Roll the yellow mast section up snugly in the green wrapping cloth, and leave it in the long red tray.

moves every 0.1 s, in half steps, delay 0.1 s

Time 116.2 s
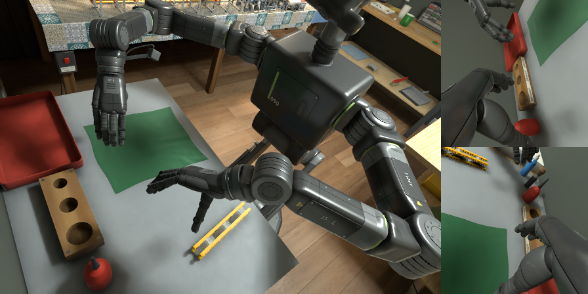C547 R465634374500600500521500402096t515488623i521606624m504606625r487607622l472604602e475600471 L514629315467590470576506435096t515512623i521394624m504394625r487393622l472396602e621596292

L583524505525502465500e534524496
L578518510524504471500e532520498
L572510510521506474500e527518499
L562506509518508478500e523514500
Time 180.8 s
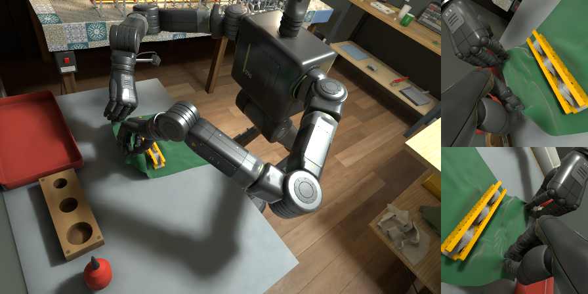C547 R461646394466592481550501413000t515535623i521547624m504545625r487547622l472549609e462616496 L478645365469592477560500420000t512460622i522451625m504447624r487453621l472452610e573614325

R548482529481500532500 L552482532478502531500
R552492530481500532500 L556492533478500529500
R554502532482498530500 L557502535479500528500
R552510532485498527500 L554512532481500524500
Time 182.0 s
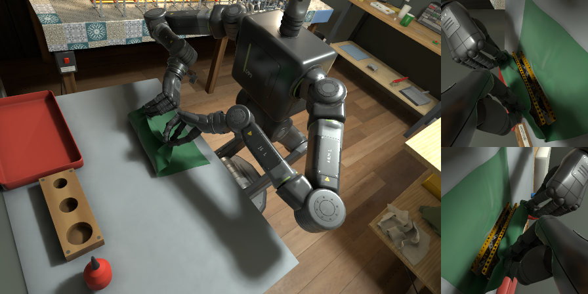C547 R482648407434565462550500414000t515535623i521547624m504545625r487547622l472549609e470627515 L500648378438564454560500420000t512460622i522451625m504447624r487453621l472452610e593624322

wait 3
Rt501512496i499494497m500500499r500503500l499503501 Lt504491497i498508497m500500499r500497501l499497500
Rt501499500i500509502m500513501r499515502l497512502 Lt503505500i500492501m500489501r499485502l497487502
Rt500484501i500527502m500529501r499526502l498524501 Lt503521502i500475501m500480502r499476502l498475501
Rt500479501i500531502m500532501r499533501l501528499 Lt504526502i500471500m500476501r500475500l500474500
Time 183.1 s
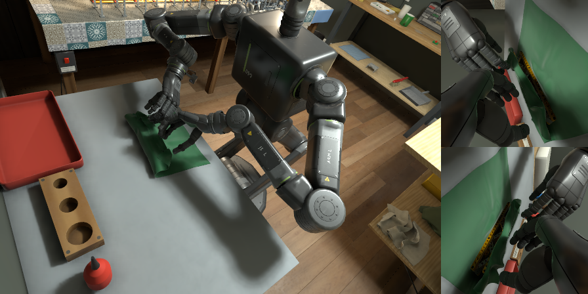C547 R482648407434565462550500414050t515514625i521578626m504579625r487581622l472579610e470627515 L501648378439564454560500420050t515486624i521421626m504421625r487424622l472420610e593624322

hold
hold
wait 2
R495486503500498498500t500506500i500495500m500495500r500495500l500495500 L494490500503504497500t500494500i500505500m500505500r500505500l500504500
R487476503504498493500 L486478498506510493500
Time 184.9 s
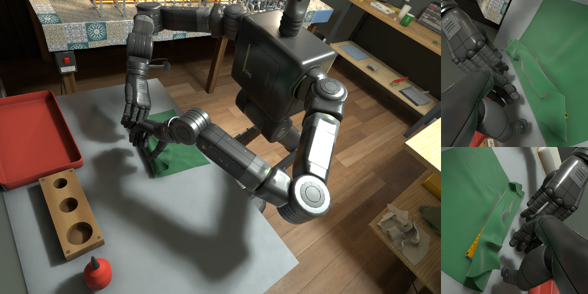C547 R469653401467592479552500415036t515522624i521572625m504572625r487573621l472575609e464618506 L486653373467592480552500414035t515477624i521428625m504428625r488427622l473425609e579615323

R550504529507500487500 L548504529507500487500
R548506531510500486500 L548506529510500486500
R547504533511500482500 L551506527511500482500e514494495
R547500535511500480500 L554502524511500480500
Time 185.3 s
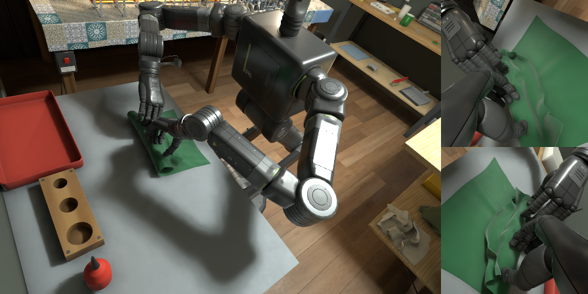C547 R481655408476596485552500415036t515521624i521572625m504572625r487573621l472575609e465618510 L498655380476596486552500414036t515478624i521428625m504427625r488427622l473425609e584615321

R549488541514500479500m500501500 L560488524512500478500
R550478546514500479500 L567476521514500479500
R554476547514498479500 L574474517514498479500
R556482547511498482500 L579482514511496482500
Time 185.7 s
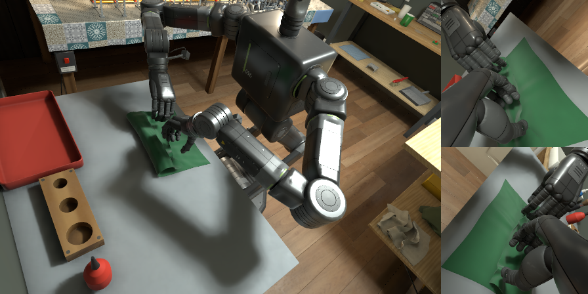C547 R490653416489599493552499415036t515521624i521572625m504572625r487573621l472575609e466617514 L509653384489599494552500414036t515478624i521428625m504427625r488427622l473425609e587614320

R546488537507498487500e503490519 L565488510507498487500
R533494525506498491500e501492513 L546494507504500491500
R517496513e499494504 L524496504503500495500
hold
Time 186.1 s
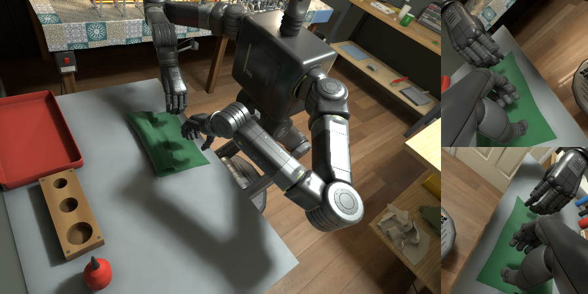C547 R500650424499600499554500416036t515521624i521572625m504573625r487573621l472575609e466615518 L524650387499600500553500415036t515478624i521428625m504427625r488427622l473425609e596612318

L502498500
hold
R502500500t500497500i500503500m500503500r500503500l500503500 L502500500t500504500i500497500m500497500r500497500l500497500
R502510500500502500500t500492500i500508500m500508500r500508500l500507500 L502510500500496500500t500508500i500492500m500492500r500492500l500492500
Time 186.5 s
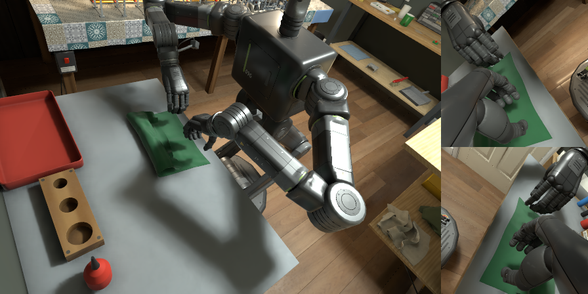C547 R500650425500600499554500416036t515521624i521572625m504573625r487573621l472575609e466615518 L524650387500600500553500415036t515478624i521428625m504427625r488427622l473425609e596612318

R504520501500504500500m500507500r500507500 L500522500500492500500
R504532501500508500500l500505500 L500532498498490500500t500505500
R504540499500508500500 L501538496498488500500
R504536499500508500500 L502536499500490500500
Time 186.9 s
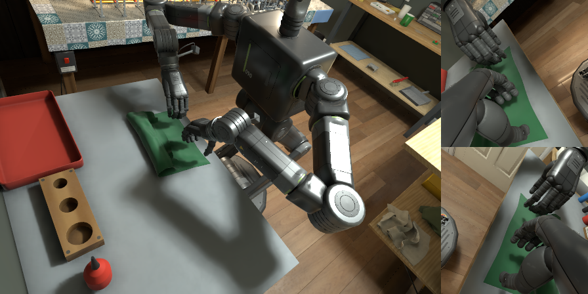C547 R501657424500600500550500413051t515514624i521580625m504580625r487581621l472583609e468618519 L524657386500600500559500419051t515486624i521420625m504420625r488419622l473417609e597615319

R504526501500506500500 L502528499500492500500
R502516500 L500516498
R502510500 L500508500
R502504500 L502504500
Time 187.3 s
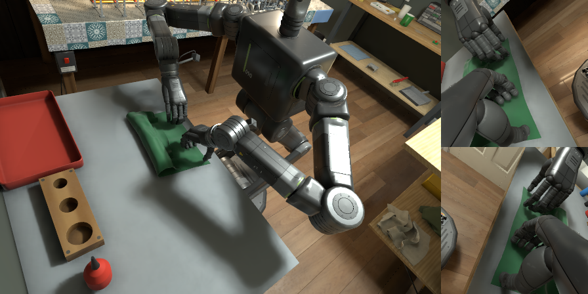C547 R501661424500600500547500412052t515514624i521580625m504580625r487581621l472583609e468620519 L524661386500600500562500421052t515486624i521420625m504420625r488419622l473417609e598617319

R502502500 L502504500
R502504500 L502506500
R502504500 L501506502
R501504502 L501504502
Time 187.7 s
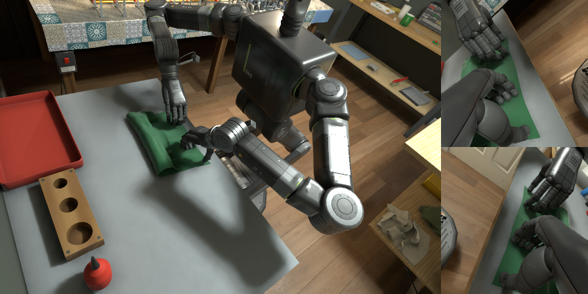C547 R501662424500600500547500412052t515514624i521580625m504580625r487581621l472583609e468620519 L524663386500600500562500421052t515487624i521420625m504420625r488419622l473417609e599617319

R501504502 L502506500
hold
R502506500
Li500499500
Li500498501
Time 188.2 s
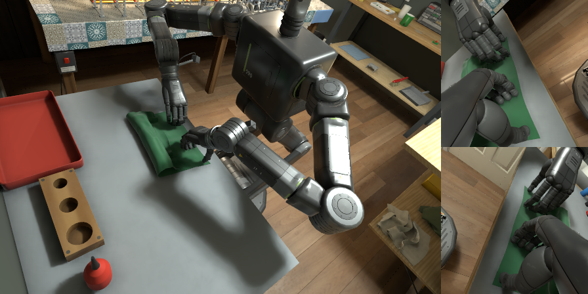C547 R501663424500600500547500412052t515513624i521580625m504580625r487581621l472583609e469620519 L524663386500600500562500421052t515487624i521421625m504420625r488419622l473417609e599618319

R500504502t500500501 L502504500
Ri501501500 Lt501499501m500500501
Rt500504500i501498500m500498500r500497500l500497500 Lt501496500i500502500m500502500r500503500l500502500
R502506500t500505500i500495500m500495500r500495500l500495500 L501506502500500500500t501495500i500505500m500505500r500505500l500504500
R502504499502500500500 L500504502501500502500
R503504497t500501500i500495500m500495500r500495500l500495500 L499504504t501499500i500506500m500505500r500505500l500504500
Ri500495500m500495500r500495500l500495500 L499504504t501499500i500506500m500504501r500505500l500504500
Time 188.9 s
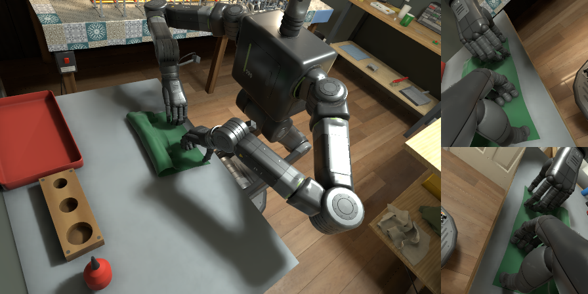C547 R502662424499600501547501412046t515515625i521577625m504576625r487576621l472578609e468620518 L524662386499600501562501421049t514488624i521424626m504424625r488424622l473421609e599618319

R500504498t500499500i500495500m500495500r500495500l500495500 L499504506i500506500m500504501r500505500l500504500
R502504499i500495500m500495500r500495500l501495500 L499504504t501499500i500506500m500505500r500505500l500504500
Ri500495500m500495500r500496500l501495500 L499504504i500507500m500506500r500505500l500504500
R502504500i500495500m500495500r500495500l500495500 L499504504i500508499m500506499r499505500l500504500
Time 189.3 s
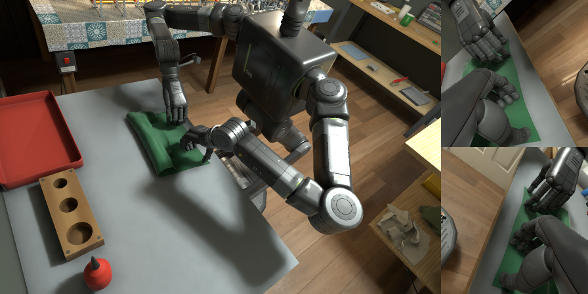C547 R502662423500600500547500412045t515513625i521574625m504572625r487570621l472573609e468621517 L523662387499600501562501421047t514490624i521428626m504429626r488430622l473425609e599618319

R502504499i500494500m500494500r500496500l500495500 L499504504i500508499m500506500r499505500l500504500
Ri500494500m500494500r500496500l500495500 L499504504i500504499m500505500r500505500l500505500
R500506500i500494500m500494500r500496500l500495500 L499504504m500505500r500505500l500505500
R500506500i500493500m500493500r500496500l500495500 L499504504m500505500r500505500l500505500
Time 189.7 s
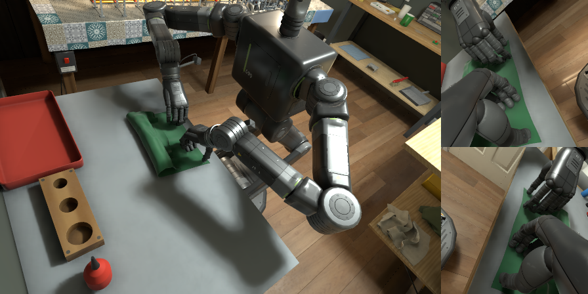C547 R503662422500600500547500412040t515513625i521569626m504568626r487565621l472566609e468621516 L523662388499600501562502421043t515492624i521432626m504437626r487437622l473431609e597618320

R500506500i500492499m500493499r500495500l500495500 L499504504i500501500m500505500r500505500l500505500
R500506502i500492499m500493499r500495500l500495500 L497504503m500505500r500505500l500506500
R500506502i500492499m500499499r500495500l500495500 L497504505m500506500r500505500l500506500
R500504502t501511499i500493498m500498499l500498500 Lm500506500r500505500l500506500
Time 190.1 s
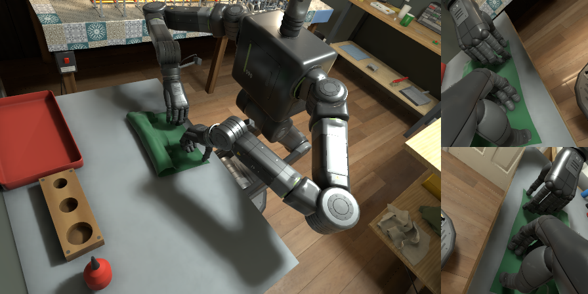C547 R503662421500600500547500412035t515514625i521565626m504562626r487559621l472560609e468621516 L522662388499600501562501421040t515493624i521433625m504441626r487442622l472437609e597618320

R500506500t501519498i499490497m500497499r500498500 L499504504m500506500r500505500l500506500
Rt502523495i499487496m501494498r500498500l500499500 L499504504t500490500i500503500m500502499r500499500l500502500
Rt501518496i499487497m501494499r500497500l500498500 Lt501483499i500507499m500503498r500499500l500501500
Rt501512497i500489497m500494499r500496500l500496500 Lt501476497i500511497m500505497r500499500l500501500
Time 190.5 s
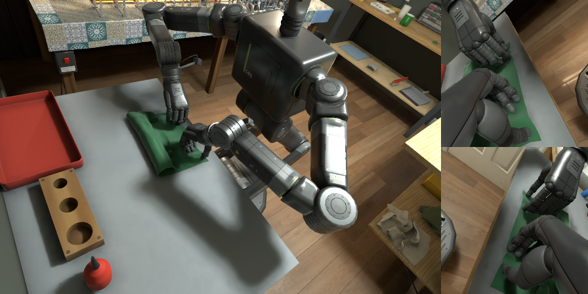C547 R503663421500600500547500412009t516533622i521557624m504557624r487555621l472557609e467622515 L522662389499600501562502421034t515489624i521434626m504446625r487446622l472444610e596619320

R500504502t500506499i500490497m500495499r500496500l500496500 Lt502475496i500513497m500506498r500502500l500502500
Rt500505499i500492498m500495499r500496500l500495500 Lt502478496i500509498m500506499r500504500l500504500
Ri499493498r500496500 L499502504502500500500t501486497i500506499m501506500r500505500l500505500
Rt500506499i499492498m500496500r500496500l501497500 L500500502t500492498i500506499m501506499r500505500l501505500
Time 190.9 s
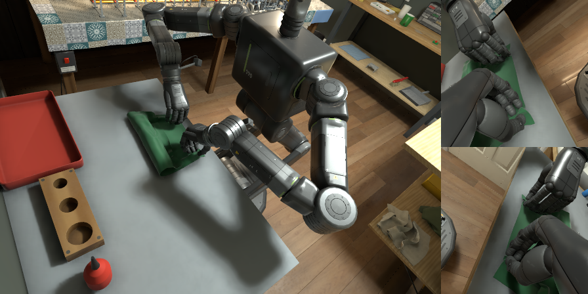C547 R503663421500600500547500412000t517539621i521552624m504552623r487551622l472553609e467622514 L522663389499600501562501421003t516467622i521446623m504452623r487448622l472446610e596619320

Rt500507498i499491498m500496500l501498500 Lt500492498i500506499
Rt500508498 Lt500491498i500507499
Rt500509497i499490497m500495499 Lt500490497i499507498
R499506504t501511497i499490497m500495499 Lt500489497i499508498
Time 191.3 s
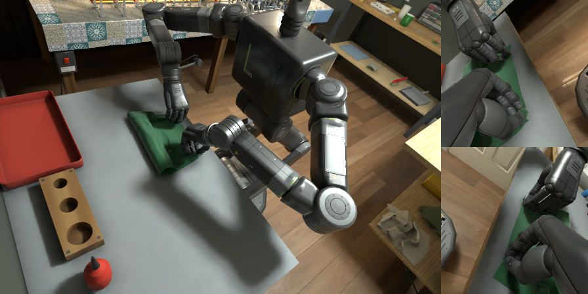C547 R503663421500600500547500412000t516539622i521549625m504549624r487547622l473550609e467622514 L522663389499600501562502421000t516465622i521449624m505454624r487452622l473451610e596619320

Ri499490496
R498500501t501510497i499491496m501496499 L500498500
R496494499500500500500i499490496m501495499 L499492498t501488496i499508497
R493482496t501510496 L495482497499500498500i499509497
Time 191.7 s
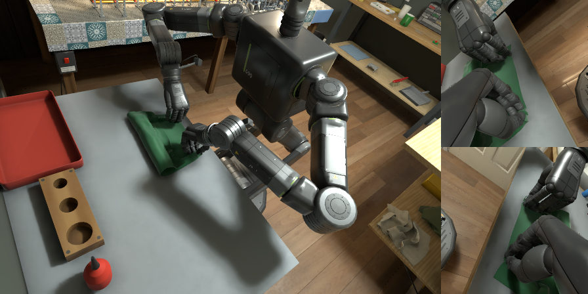C547 R503663421500600501547501412000t515541622i521548625m504547624r487547622l473549609e467622514 L522663389499600502562502421000t516465623i521450625m505454624r487453622l473451610e596619320

R493472496m500496498 L492472498t501488496
R493466494t502511496 L490468498498500500500
R495468495 L492468498t501487496
R497474497 L494474499498500500500
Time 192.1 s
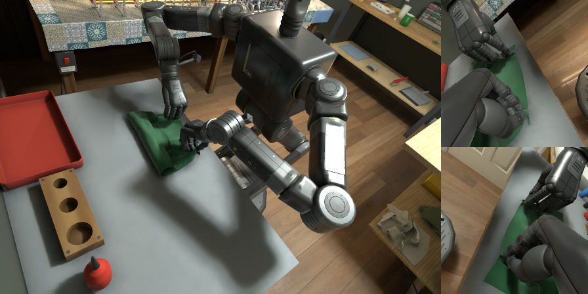C547 R501658420500600500547500412000t515541622i523547625m504545624r487547622l473549609e466620513 L520658388500600501562501421000t516465623i520451625m505455624r487453622l473451610e593617320

R499484498 L498484500
Ri497494497m500501498r500504500l500504500 L500494500i500509496
R502498500
R502498500l500503500 L502498500
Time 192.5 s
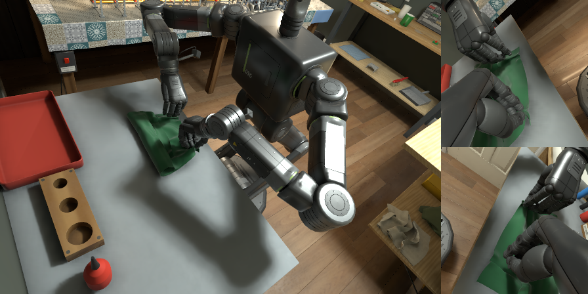C547 R501654419500600500547500412000t515542622i523547625m504545624r487548622l473550609e466618512 L519655388500600500562500421000t516465623i520451625m505455624r487453622l473451610e592615319

Rt501504499i498495498m500500499
Rt500495501i499499499m500502501
hold
R502498500t500496501i499499499
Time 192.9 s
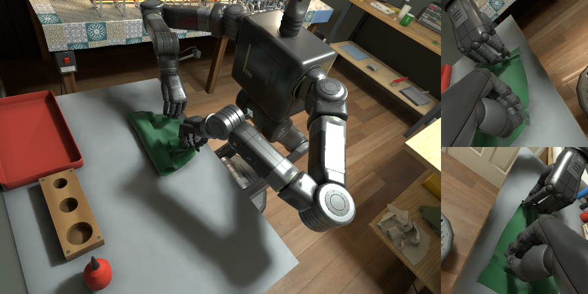C547 R501654419500600500547500412000t515540622i522550625m504549624r487551622l473553609e466618512 L519654388500600500562500421000t516464623i521451625m505455624r487453622l473451610e592615319

L502496500
R502496500t501500501i499498500
Rt501498502i500500501m500501501
Rt500501502
